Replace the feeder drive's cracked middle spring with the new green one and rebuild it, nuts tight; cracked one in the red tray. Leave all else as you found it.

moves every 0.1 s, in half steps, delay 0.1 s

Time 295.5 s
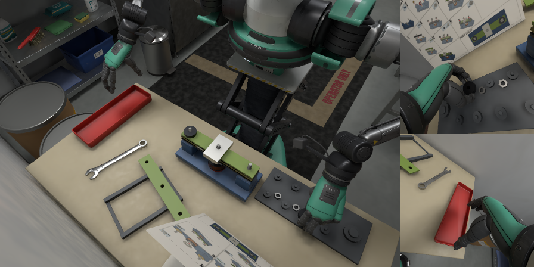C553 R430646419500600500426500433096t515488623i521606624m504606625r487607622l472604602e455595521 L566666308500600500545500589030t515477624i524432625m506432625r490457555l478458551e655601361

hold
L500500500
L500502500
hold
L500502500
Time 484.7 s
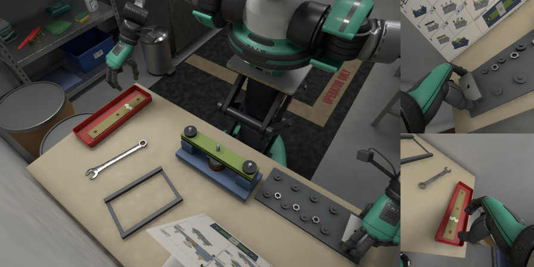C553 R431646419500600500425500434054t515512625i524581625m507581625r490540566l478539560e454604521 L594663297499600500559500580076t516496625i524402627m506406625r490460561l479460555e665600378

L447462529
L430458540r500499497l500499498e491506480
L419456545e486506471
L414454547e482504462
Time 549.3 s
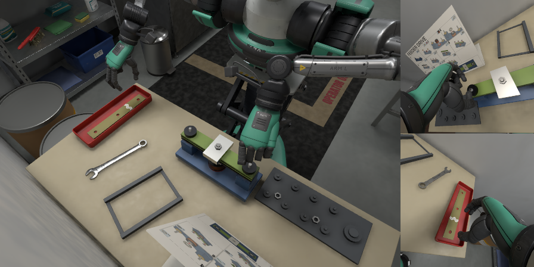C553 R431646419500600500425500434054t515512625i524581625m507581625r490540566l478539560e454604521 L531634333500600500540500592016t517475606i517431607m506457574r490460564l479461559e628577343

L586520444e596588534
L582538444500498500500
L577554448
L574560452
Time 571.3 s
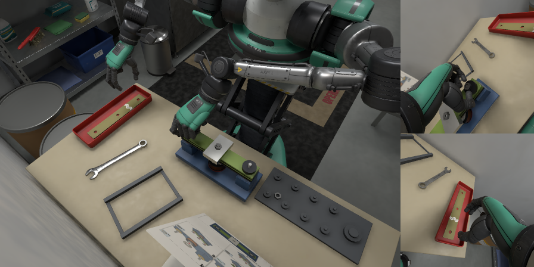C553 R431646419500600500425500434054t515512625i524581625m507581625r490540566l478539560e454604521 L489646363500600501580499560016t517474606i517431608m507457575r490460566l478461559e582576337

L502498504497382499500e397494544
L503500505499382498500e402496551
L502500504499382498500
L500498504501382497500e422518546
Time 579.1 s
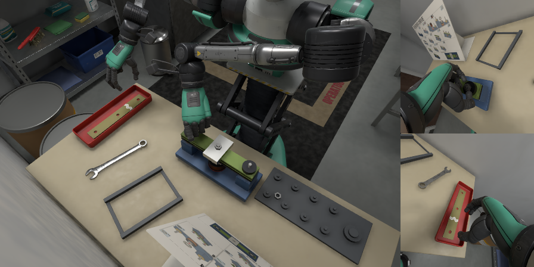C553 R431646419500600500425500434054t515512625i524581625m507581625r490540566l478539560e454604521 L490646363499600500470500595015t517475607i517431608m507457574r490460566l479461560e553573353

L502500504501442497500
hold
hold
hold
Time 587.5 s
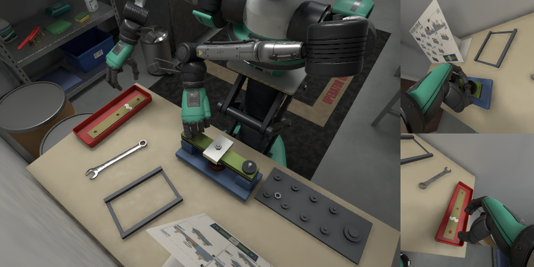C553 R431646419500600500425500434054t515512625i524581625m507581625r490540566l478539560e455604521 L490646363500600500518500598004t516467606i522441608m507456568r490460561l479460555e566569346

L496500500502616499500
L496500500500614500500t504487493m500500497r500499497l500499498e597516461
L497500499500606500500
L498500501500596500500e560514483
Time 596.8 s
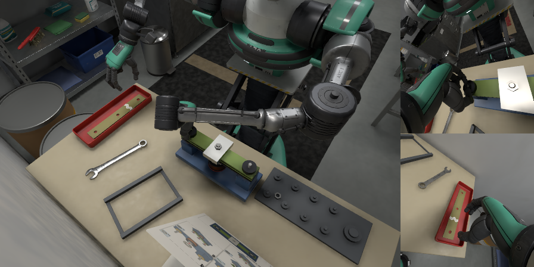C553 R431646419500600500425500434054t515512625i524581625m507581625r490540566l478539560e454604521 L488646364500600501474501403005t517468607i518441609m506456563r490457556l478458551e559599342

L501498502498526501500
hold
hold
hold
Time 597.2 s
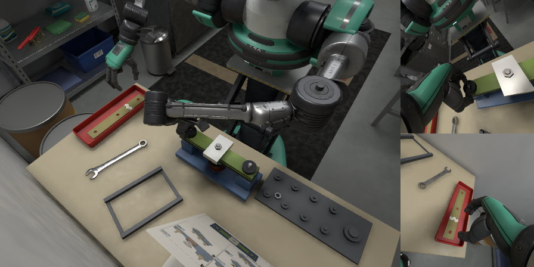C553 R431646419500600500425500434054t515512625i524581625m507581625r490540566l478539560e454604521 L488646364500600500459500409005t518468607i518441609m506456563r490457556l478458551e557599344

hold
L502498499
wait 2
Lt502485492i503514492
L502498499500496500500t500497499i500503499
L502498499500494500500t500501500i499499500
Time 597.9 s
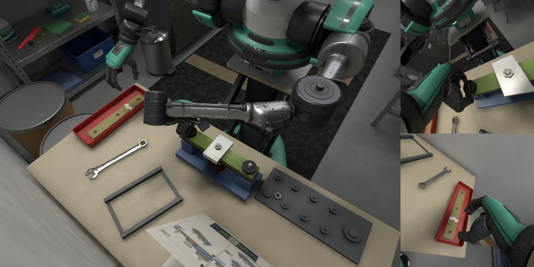C553 R431646419500600500425500434054t515512625i524581625m507581625r490540566l478539560e454604521 L488646364500600500460500408004t518468607i520441609m506456563r490457556l478458551e557599343

L502498499500486500500t500502500i498498500
L501498497500450500500t500503500i499498500e540496477
L499500498500410500500t501503500i500498499
L501498497500388500500t500507501i499492499m500501503r500501502l500501502e598494456
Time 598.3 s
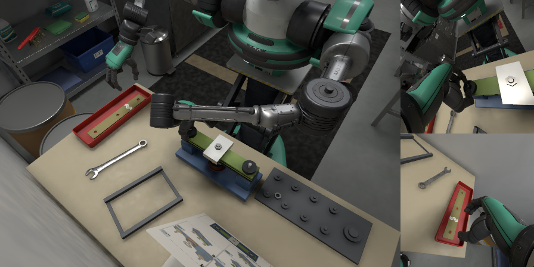C553 R431646419500600500425500434054t515512625i524581625m507581625r490540566l478539560e454604521 L488646364500600499483499401008t517470607i518438609m506456563r490457556l478458551e561599341

L503500496500384500500t500505499i499491498m500501507r500501503l500501503
L500498496500382500500t499503499i499494499m500501509r500502507l501502506e602474472
L499498498499384503500t500500499i500499500r500501506l500501504
L500496500499396503500m500500504r500501504e570446493
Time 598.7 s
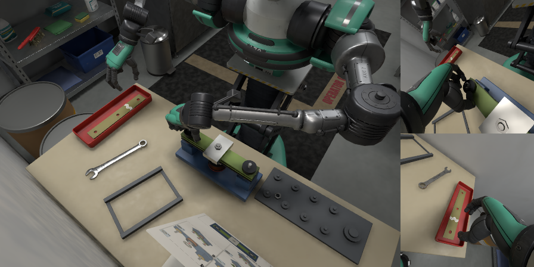C553 R431646419500600500425500434054t515512625i524581625m507581625r490540566l478539560e454604521 L488646363501600499569498428017t517476607i517430608m506457571r490460562l478460556e585594333

L503498501501408502500i500501500m500500503r500500502l500500502e548430504
L502498499501414502500r500500502
L502498499501416502500r500500502
L503498501500418500500r500500502l501500502e499456512
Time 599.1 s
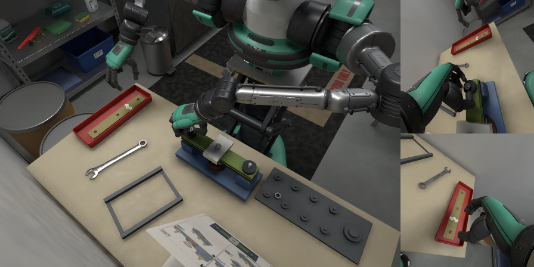C553 R431646419500600500425500434054t515512625i524581625m507581625r490540566l478539560e454604521 L489646363501600500599499484016t517475607i517431608m506457574r490460565l478460558e591580335

L503500501500416500500e487482506
L502500499498408501500e469498504
L500500500498400501500l500501501
L498496501498392501500e424480521
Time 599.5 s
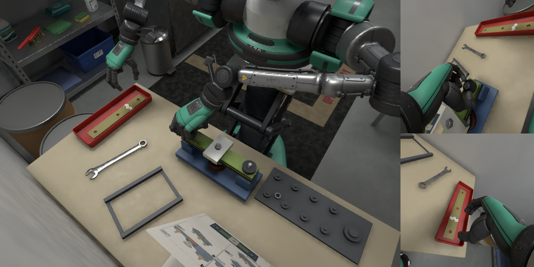C553 R431646419500600500425500434054t515512625i524581625m507581625r490540566l478539560e454604521 L489646362500600500589499546016t517475607i517431608m506457574r490460566l479461559e586577336

L502500504500386500500
L502500504499382498500e395486541
L502500504499382498500
L502500504499382498500e404498550
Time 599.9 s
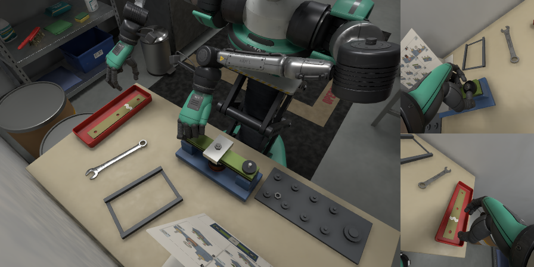C553 R431646419500600500425500434054t515512625i524581625m507581625r490540566l478539560e454604521 L490646363499600501536499593016t517475607i517431608m506457574r490460566l479461560e571575341

L503500505499382498500
L503498505498382496500e423508552
L503500505501394497500e437492554
L500498504501434497500
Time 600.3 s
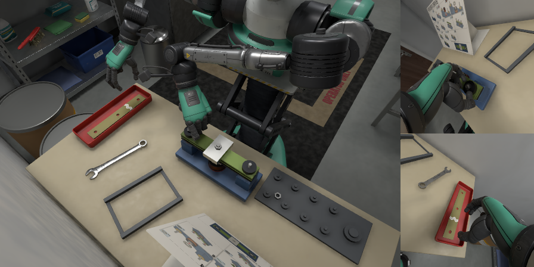C553 R431647419500600500425500434054t515512625i524581625m507581625r490540566l478539560e454604521 L490646364500600500447500585016t517475607i517431608m506457574r490460566l479461560e551575353

L499498503
hold
hold
hold
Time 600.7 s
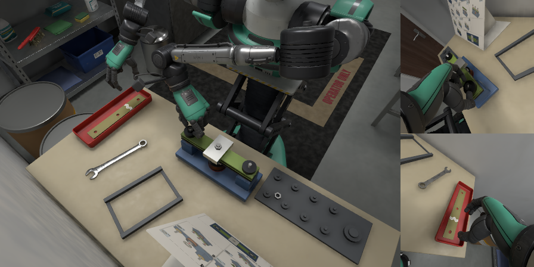C553 R431646419500600500425500434054t515512625i524581625m507581625r490540566l478539560e454604521 L490646364500600500439500579016t517475607i517431608m506457574r490460566l479461560e549575355

hold
hold
L500500500
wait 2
L500500500t500497500i500503500
Lt500495500i501505500
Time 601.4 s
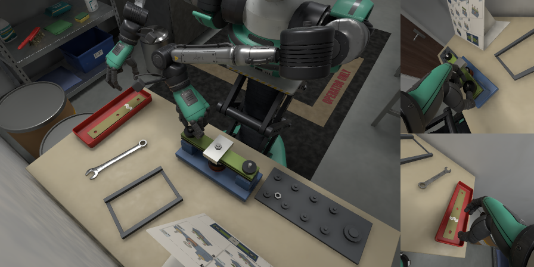C553 R431646419500600500425500434054t515512625i524581625m507581625r490540566l478539560e454604521 L490646364500600501439500579015t517475607i517432608m506457574r490460566l479461560e549575355

hold
Li501505500
Li500505500
L500500500498502501500t500498499i500505500
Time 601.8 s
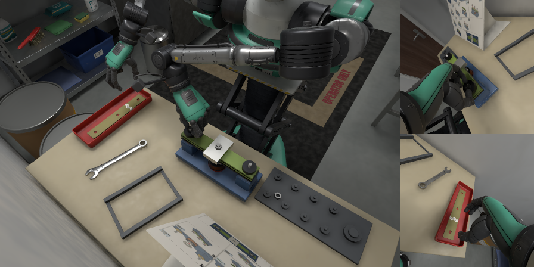C553 R431646419500600500425500434054t515512625i524581625m507581625r490540566l478539560e454604521 L490646364500600501439500579008t517470607i518438608m506457574r490460566l479461560e549575355

Lt500498500i500505500
Lt500497500i500500499
Lt500501499i500501499
L500500500502502499500t501492495i502510494m500500498r500500498l500499498
L500500500502506499500t502484491i504518490m500500497r500500497l501500497
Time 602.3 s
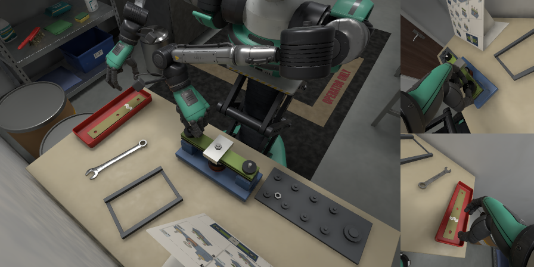C553 R431646419500600500425500434054t515512625i524581625m507581625r490540566l478539560e454604521 L490646364500600500440500580006t517469606i518439608m506457574r490460566l479461560e549575355

L500498500501524502500t503479488i505521486m500500497
L500498500500542500500m500500497r500500497l501499497e522482490
L499498498500554500500t502478487i505522485m500500497r500500497l501499497
L499500498500556500500m500500497
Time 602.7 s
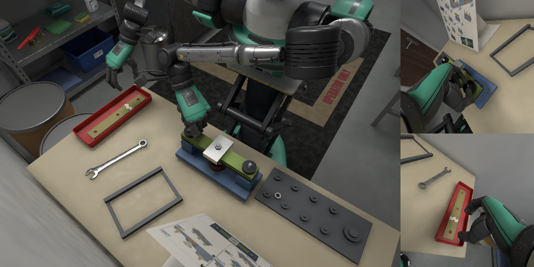C553 R431646419500600500425500434054t515512625i524581625m507581625r490540566l478539560e454604521 L490646364500600501458500591004t519467606i518440608m506457570r490460562l479460556e553572353

L498500496500556500500m500500497r500500497l500500498
L498500496500556500500e533484485
L496500497500556500500m500500497r500499497l500500498
L496500497500554500500
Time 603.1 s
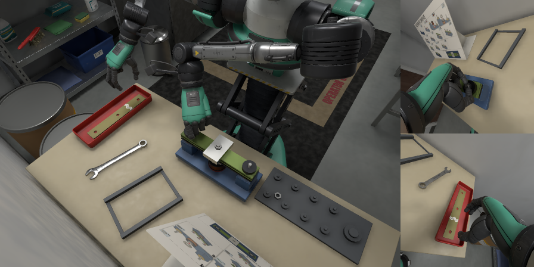C553 R431646419500600500425500434054t515512625i524581625m507581625r490540566l478539560e454604521 L490646363500600500497500600004t519467607i518440609m506457567r490460559l479460554e560569349

L496500497500554500500m500500497l500499498
L496500497500556500500m500499498r499499499e543494479
L496500497500556500500
L496500497500556500500
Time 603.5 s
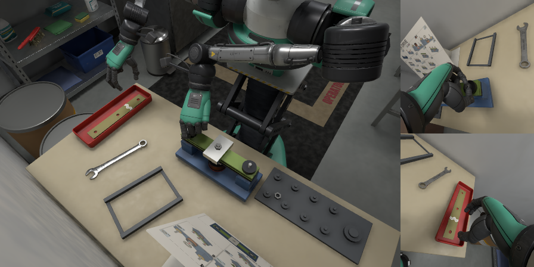C553 R431646419500600500425500434054t515512625i524581625m507581625r490540566l478539560e454604521 L490646363500600500536500593004t519467607i518440609m506456564r490459557l479459552e569568345

L496500497500556500500t500478486i505522484m500499499r500499499l500499499
L496500500500554500500e542506482
L496500500500542500500
L496500500501528502500
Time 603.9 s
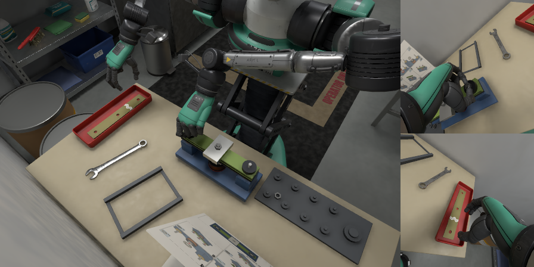C553 R431646419500600500425500434054t515512625i524581625m507581625r490540566l478539560e454604521 L490646363501600500565500576005t521468607i518440609m506455563r490458556l478458551e576569341

L498500501500492500500
hold
hold
hold
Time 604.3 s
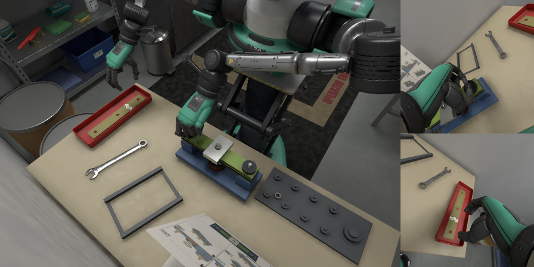C553 R431646419500600500425500434054t515512625i524581625m507581625r490540566l478539560e454604521 L490646363501600500567500574005t521468607i518440609m506455563r490458556l478458551e577570341

hold
Lt498485492i503516490
Lt500496498i501504498
Lt500501500i500499500
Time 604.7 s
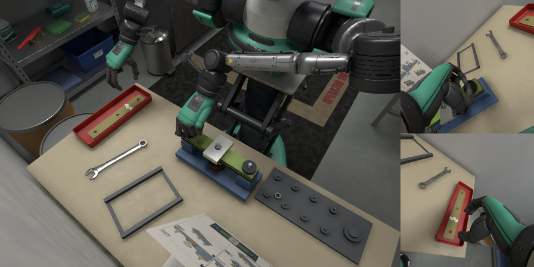C553 R431646419500600500425500434054t515512625i524581625m507581625r490540566l478539560e454604521 L490646363501600500567500574005t521468607i518440609m506455563r490458556l478458551e577570341

Lt500502500
Lt500502500i499497500
L500494500t500503500i499497500
L500470500t499507501i499492499m500501503r500501502l500501501
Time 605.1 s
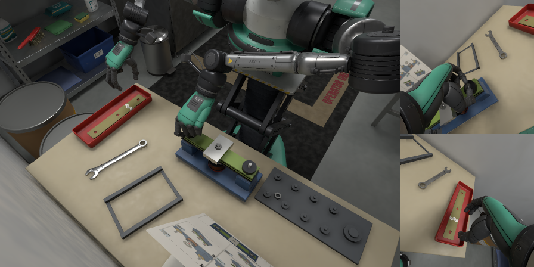C553 R431646419500600500425500434054t515512625i524581625m507581625r490540566l478539560e454604521 L489646363501600500568500574008t521470607i518438609m506455563r490458556l478458551e577570341

L505444497t497505500m500501507r500503503l501503503
L529442482t497503499m500502507r500502506l501502505e547478500
L556456465500498500500i500499499m500501507e576484493
L581478446500496500500m500500505r500500503l500500502e602498487
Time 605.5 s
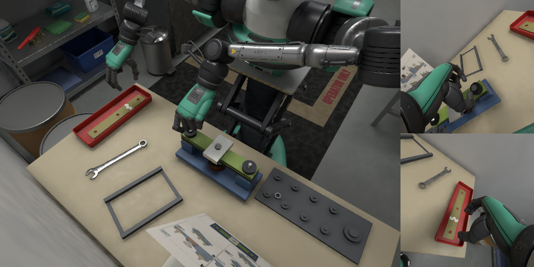C553 R431646419500600500425500434054t515512625i524581625m507581625r490540566l478539560e454604521 L493636360500600500567500574016t518475607i517431608m506457569r490460561l479461554e587566341

L593492438r500500502l500500503e614514488
L596500437502498499500r500500502e618530493
L594500438500496500500t499500500m500500501r500500502l500500503e620536501
L594500438r500500502e621542512
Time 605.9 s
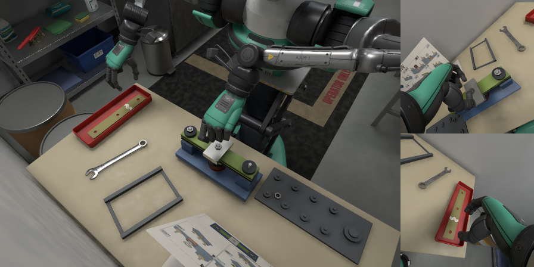C553 R431646419500600500425500434054t515512625i524581625m507581625r490540566l478539560e454604521 L510634349500600500566500575016t518475606i517431608m506457573r490460563l478461557e605569339

L594498438499496498500r500500502
L594500438l501500501
L594504438501496497500
L590524442
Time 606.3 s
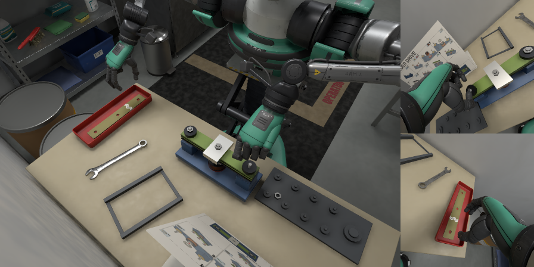C553 R431646419500600500425500434054t515512625i524581625m507581625r490540566l478539560e454604521 L532634335500600500564500577016t517475606i517431608m506457574r490460566l479461559e636584345

L578546450500496500500
L557574462
L542594471500496500500
L532602478
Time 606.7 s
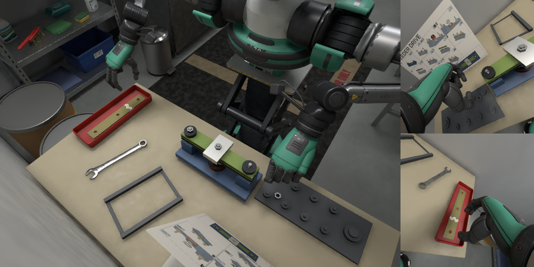C553 R431646419500600500425500434054t515512625i524581625m507581625r490540566l478539560e454604521 L547646325500600500562500578016t517475606i517431608m506457574r490460566l479461560e648597353

L525596484
L516580492498498501500
L508560498
L502532499
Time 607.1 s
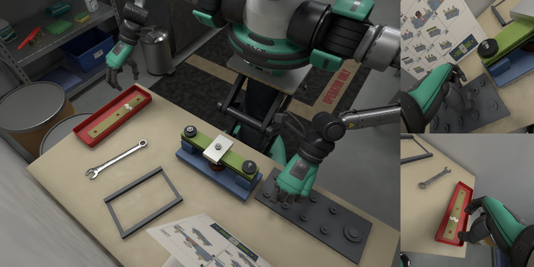C553 R431646419500600500425500434054t515512625i524581625m507581625r490540566l478539560e454604521 L551663322500600500561500579016t517475606i517431608m506457574r490460566l479461560e650600354

hold
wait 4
L500498500
hold
hold
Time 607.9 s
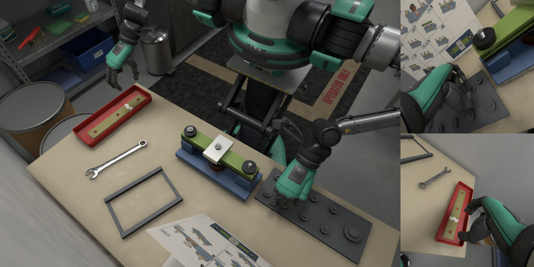C553 R431646419500600500425500434054t515512625i524581625m507581625r490540566l478539560e454604521 L551667322500600500561500579016t517475606i517431608m506457574r490460566l479461560e649600354

hold
L501512502502502499500
L501526502502506499500
L501530502
L501526502
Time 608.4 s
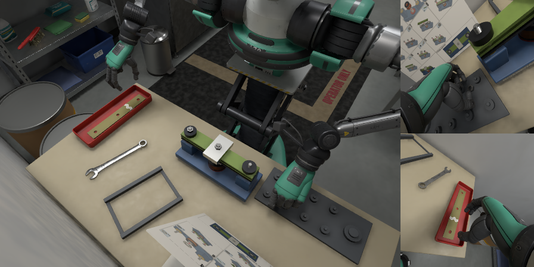C553 R431646419500600500425500434054t515512625i524581625m507581625r490540566l478539560e454604521 L551671322500600501563500578016t517475606i517431608m506457574r490460566l479461560e649600353

hold
L500504500
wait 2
Lt500497500i500503500
Lt500495500i500505500
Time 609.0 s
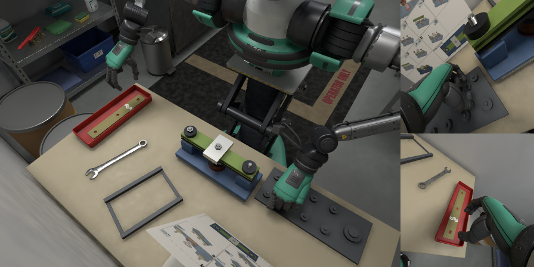C553 R431646419500600500425500434054t515512625i524581625m507581625r490540566l478539560e454604521 L551673322500600501563499578016t517475606i517431608m506457574r490460566l479461560e648601353

Lt501495500
Li501505500
Li501505500
Lt500499500i501505500
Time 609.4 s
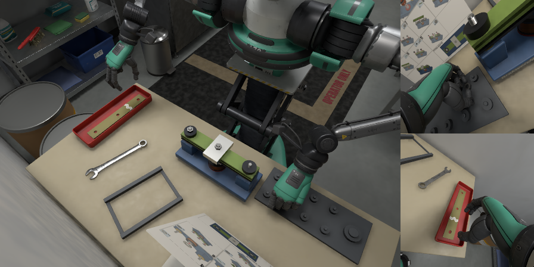C553 R431646419500600500425500434054t515512625i524581625m507581625r490540566l478539560e454604521 L551673322500600501563500578007t518470606i518438608m506457574r490460566l479461560e648601353

Lt499498500i500505500
Lt500499500i500501500
Lt500498498i500503498m500500499r500500499l500500499
Lt501494497i501506496m500500497r500500497l500500497
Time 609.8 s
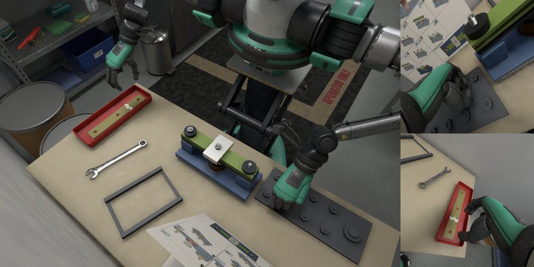C553 R431646419500600500425500434054t515512625i524581625m507581625r490540566l478539560e454604521 L551673322500600501563500578006t517469606i518440608m506457574r490460566l479461559e648601353

L500498500t501492496i502508495
L498482501500498500500m500500497r500500497
L498466501500494500500t501491496i502510495m500500497r500500497l501499498
L497460504499484498500m500500497l501499498
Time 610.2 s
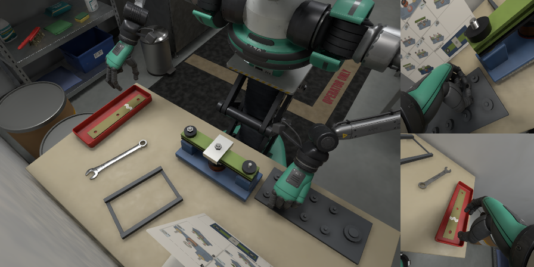C553 R431646419500600500425500434054t515512625i524581625m507581625r490540566l478539560e454604521 L551671322500600501562500578004t518468606i519440608m506457571r490460562l479461557e648601353

L494460505497476499500t500492496m500500497r500500497l501499498
L490460507500468500500m500500497r500500497l500500498
L489456505500464500500
L489454505500462500500m500500497r500499498l500500498
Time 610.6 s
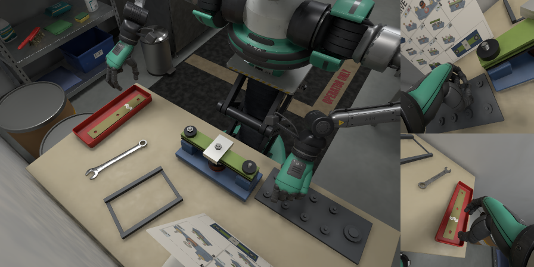C553 R431646419500600500425500434054t515512625i524581625m507581625r490540566l478539560e454604521 L550663323500600500546500589004t518468606i519440608m506457567r490460559l479460554e646599351

L489454505499464498500
L488454508499464498500
L488454508500464500500m500499498r499499499l500499499
L489454505500462500500
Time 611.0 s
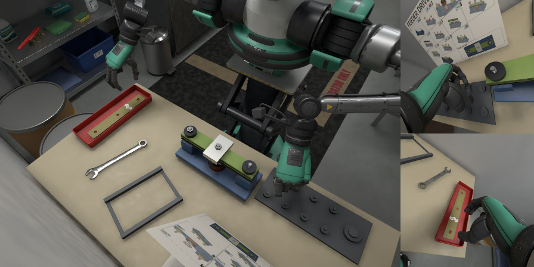C553 R431646419500600500425500434054t515512625i524581625m507581625r490540566l478539560e454604521 L547652325500600500518500598004t518468606i519440608m506456564r490459558l479459552e637592344

L489454505502462499500
L489454505501462497500m500499499r500499499l500499499
L489454505499464498500
L489454505500464500500e452464487
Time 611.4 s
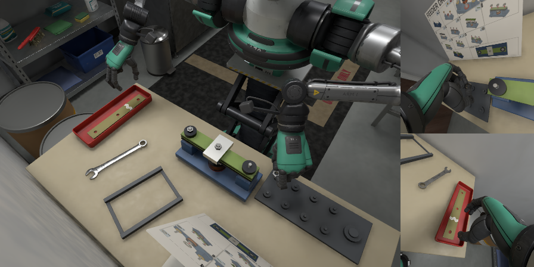C553 R431646419500600500425500434054t515512625i524581625m507581625r490540566l478539560e454604521 L545643326500600500493500600005t518468606i519440608m506455563r490458557l478458551e629587341

L488458508500464500500e451460490
L483466510500462500500
L476476514500462500500
L467488520502464499500e427472490
